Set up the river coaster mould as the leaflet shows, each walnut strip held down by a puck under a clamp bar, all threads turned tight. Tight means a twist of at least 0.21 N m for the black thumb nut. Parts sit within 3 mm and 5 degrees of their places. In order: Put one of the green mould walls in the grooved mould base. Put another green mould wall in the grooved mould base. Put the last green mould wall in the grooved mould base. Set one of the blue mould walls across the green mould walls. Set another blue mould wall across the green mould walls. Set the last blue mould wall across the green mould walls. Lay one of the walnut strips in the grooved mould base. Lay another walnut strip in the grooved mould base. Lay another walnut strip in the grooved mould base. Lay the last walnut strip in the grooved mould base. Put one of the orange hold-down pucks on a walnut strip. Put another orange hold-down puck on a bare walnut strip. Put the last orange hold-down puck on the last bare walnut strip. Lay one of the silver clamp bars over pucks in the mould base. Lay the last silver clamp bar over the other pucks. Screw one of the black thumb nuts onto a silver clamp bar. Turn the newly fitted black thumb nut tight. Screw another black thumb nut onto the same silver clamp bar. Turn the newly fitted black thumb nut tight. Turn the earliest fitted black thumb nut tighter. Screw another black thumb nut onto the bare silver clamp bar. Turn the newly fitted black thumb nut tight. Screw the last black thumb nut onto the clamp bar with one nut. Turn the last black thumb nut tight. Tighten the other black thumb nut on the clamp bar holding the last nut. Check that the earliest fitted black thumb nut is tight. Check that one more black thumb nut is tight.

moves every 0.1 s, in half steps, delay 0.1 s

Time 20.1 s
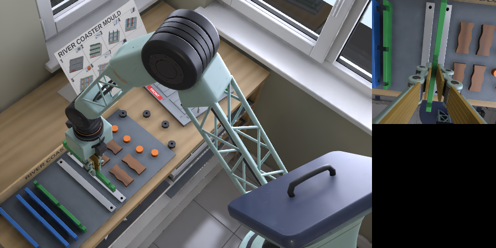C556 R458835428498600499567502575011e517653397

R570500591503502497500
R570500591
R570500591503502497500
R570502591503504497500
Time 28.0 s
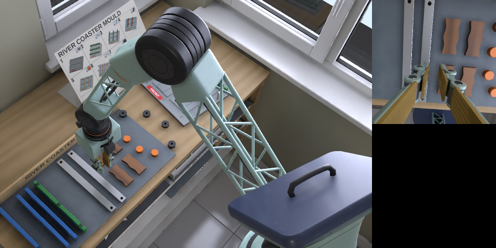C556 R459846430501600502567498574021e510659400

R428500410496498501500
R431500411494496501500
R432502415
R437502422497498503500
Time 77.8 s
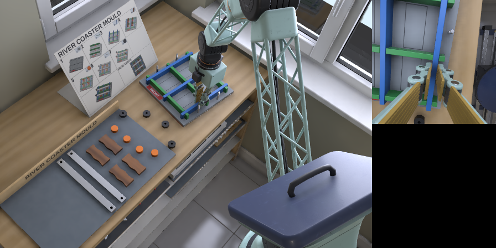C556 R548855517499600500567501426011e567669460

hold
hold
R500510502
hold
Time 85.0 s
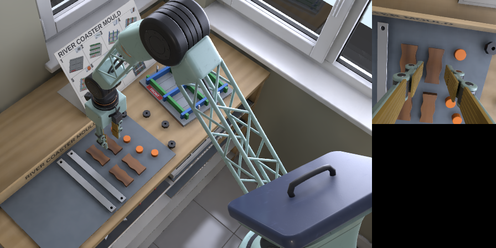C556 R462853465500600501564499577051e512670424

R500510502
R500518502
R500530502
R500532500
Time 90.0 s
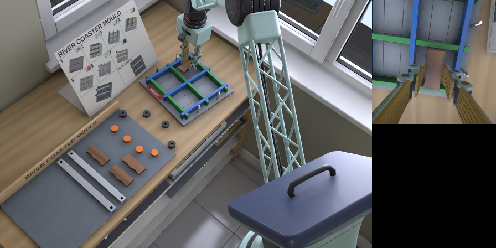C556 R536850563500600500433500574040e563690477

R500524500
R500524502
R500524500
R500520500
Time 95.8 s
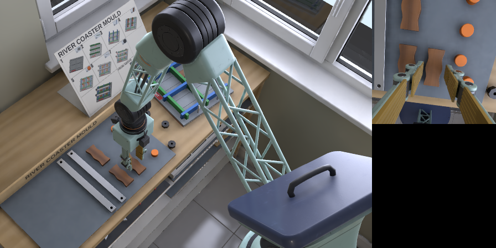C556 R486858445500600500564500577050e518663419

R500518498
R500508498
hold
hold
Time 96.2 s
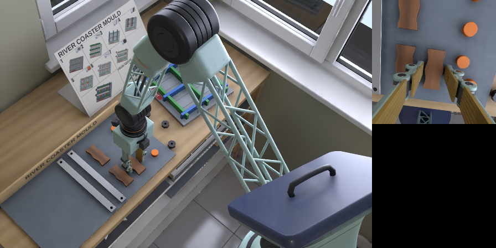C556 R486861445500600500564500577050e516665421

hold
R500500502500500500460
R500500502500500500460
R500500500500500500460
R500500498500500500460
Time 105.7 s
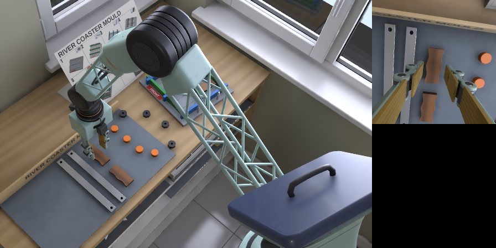C556 R452853452501600500564499577050e505670415

hold
R500510502
R500520500
R500530500
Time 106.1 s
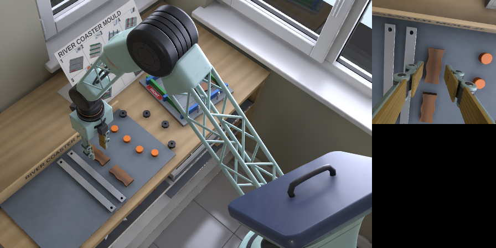C556 R452854453501600500564500577050e505671416

R500530500
R500526500
R500520500
hold
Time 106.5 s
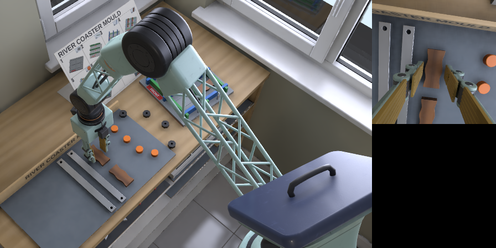C556 R452860453501600500564500577050e502675418

R500502500
hold
hold
R500500500500500500460
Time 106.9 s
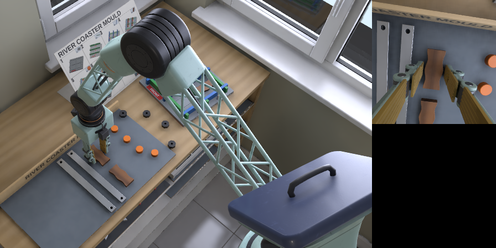C556 R452861453501600500564500577050e502675418

R500500500500500500460
R500500500500500500460
hold
R500500500500500500460
hold
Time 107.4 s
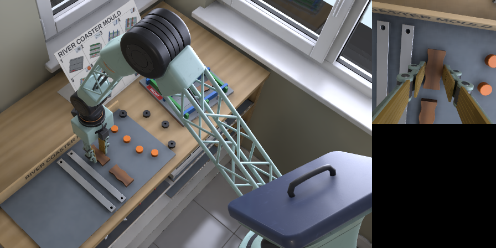C556 R452861453501600500564500577040e502675418

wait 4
R500486502500498500500
R503472505500494500500
R512454518500484500500
R527448537500474500500
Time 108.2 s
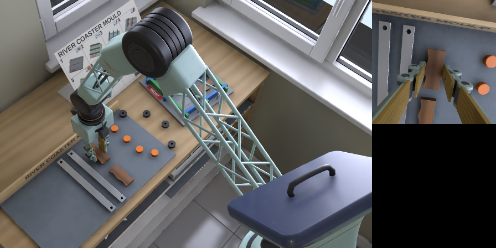C556 R452857453500600500562500579040e505671417

R542452558498468500500
R554464576498466500500
R558482585500464498500
R561488587502464498500
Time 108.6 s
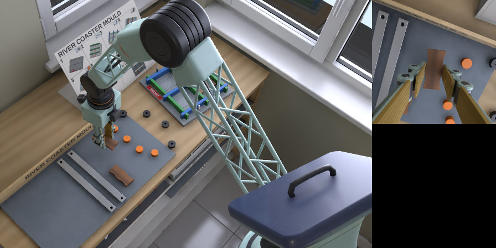C556 R461848467499600499541501591040e516667424

R561496587502464498500
R563500586503464497500
R561502587504464499500
R560502585504464499500
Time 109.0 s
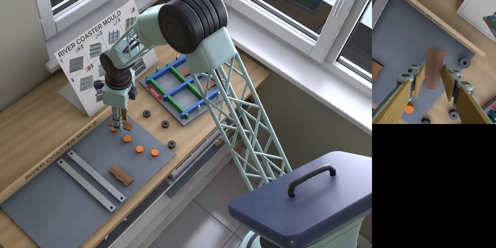C556 R474847485500600499514501599040e525668435

R563500586502464500500
R561500587502464500500
R561500587503464497500
R560502585503466497500
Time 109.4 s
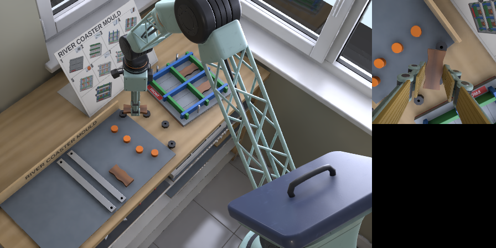C556 R485847501499600498491502600040e531670443

R560500585504466499500
R563500586504464499500
R563500586504464499500
R560502585502464500500
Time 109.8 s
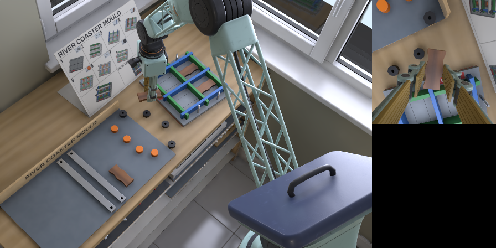C556 R500847521500600499461501592040e542675455

R555502580502466500500
R552502574504470499500
R543504562504476499500
R533506548504480499500
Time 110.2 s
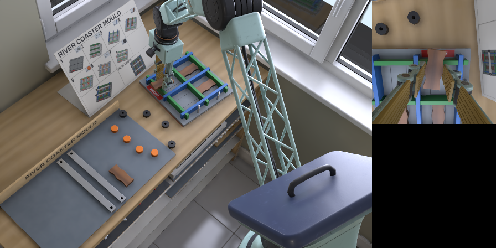C556 R511847538499600498440501580040e549680464

R521512530504486499500
R512514516503490497500
R504508507
R500502502
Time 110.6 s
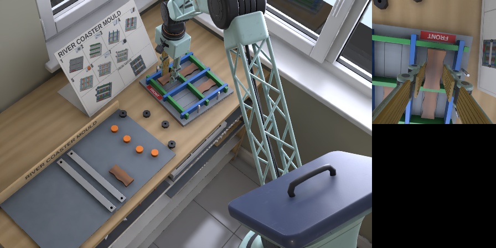C556 R515849544500600499433500574040e550683467

hold
hold
R500508500
R500516500
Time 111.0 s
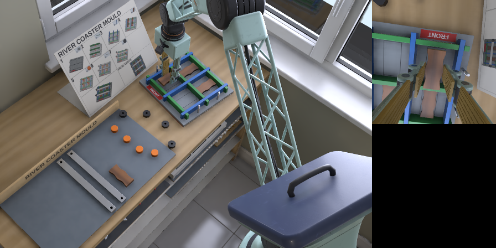C556 R515849544501600500433500574040e550683467

R500522500
R500522500
R500524500
R500526500
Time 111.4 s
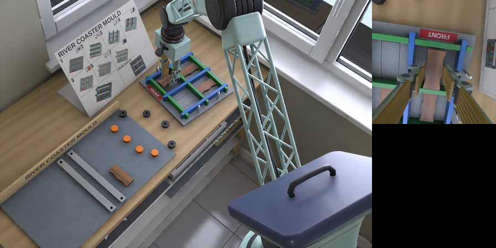C556 R515854544501600500433501574040e549686469

R500522500
R500516500
R500508500
hold
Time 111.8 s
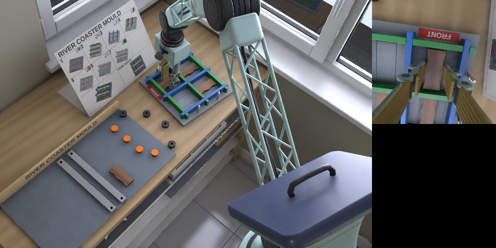C556 R515858544501600500433501574040e548688470

hold
R500500500500500500510
hold
hold
hold
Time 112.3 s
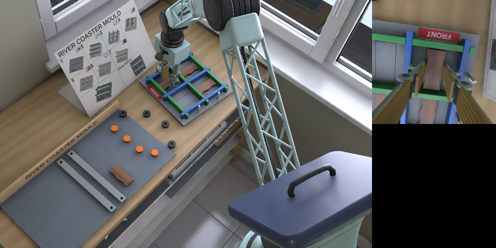C556 R515858544500600500433500574040e548688470

hold
hold
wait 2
R500484500
R500466498500502500500
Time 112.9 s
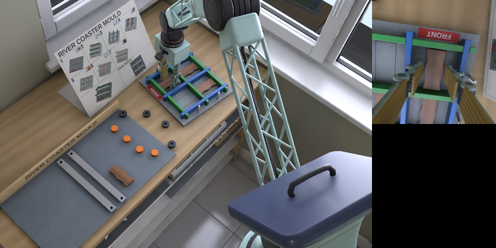C556 R515857544501600500433500574050e549687470

R495450489500506500500
R489452472500512500500
R478468439500524500500
R468484411498534500500
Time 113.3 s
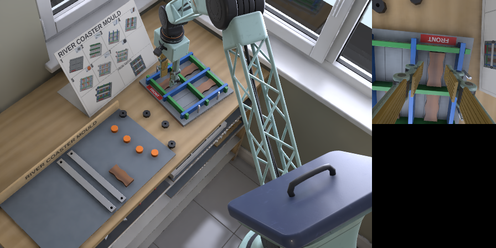C556 R514849540500600501438499579050e549681465

R460496396498538500500
R461498392498538498500
R461498390498538498500
R461502392496538499500
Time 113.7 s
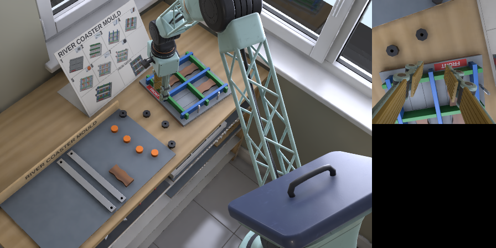C556 R506847518500600502462499593050e544672454

R462500394496538501500
R461500392496536501500
R461500392496538501500
R461500392496538501500
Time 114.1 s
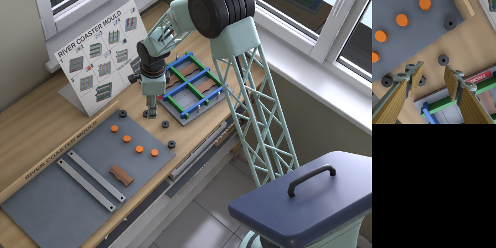C556 R498847495500600502489498599050e538666442

R459500392496538501500
R459500392496538501500
R461502392494538501500
R461500392494538501500
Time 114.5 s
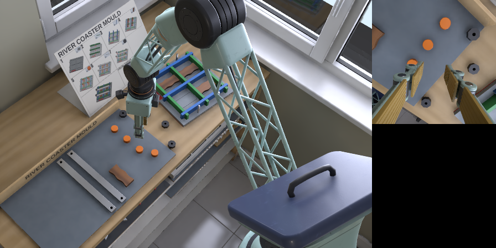C556 R489848470500600502521498598050e529660427

R461498392496538501500
R460502394496536501500
R462504396496536501500
R464504404496534501500
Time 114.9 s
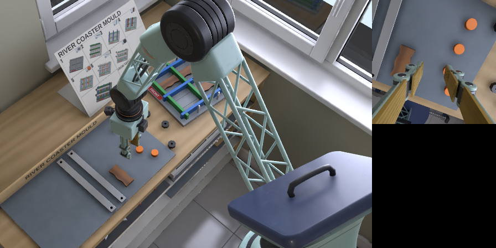C556 R481848447500600502547498588050e521657413

R469510419496530501500
R478518437494524501500
R485524460494516501500
R492524481496510501500
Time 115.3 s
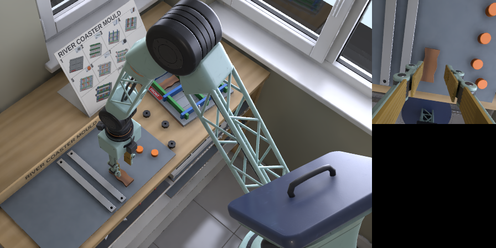C556 R476850434501600502562498579050e516657407

R497514495
hold
R500500500498500502500
hold
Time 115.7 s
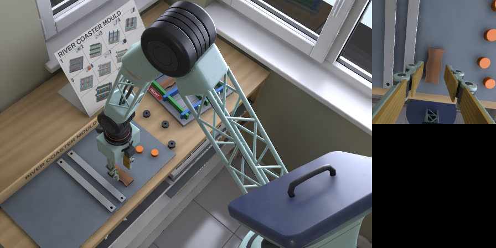C556 R476853433500600501564499577050e514659407

hold
R500510500
R500520500
R500530500
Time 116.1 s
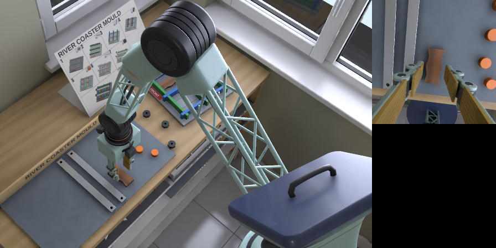C556 R476855432500600500564500577050e512661408

R500530500
R500526500
R500518500
R502508500
